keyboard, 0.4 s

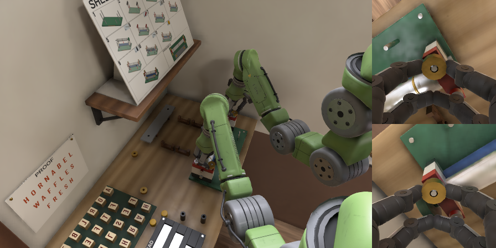R 212 742 831, -5 100 7, -82 0 -57, 18, tips 18 -17 145, 18 17 145, -18 4 140, -18 -5 141. L 94 744 560, 0 100 0, -84 1 -55, 18, tips 19 17 145, 18 -17 146, -18 -5 141, -18 4 141. Base. Camera 1678, 1 71 71, 100 -2 0

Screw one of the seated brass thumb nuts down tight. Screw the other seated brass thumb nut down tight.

R> d2 w1 e9 x15 L> d3 w1 e9 x15
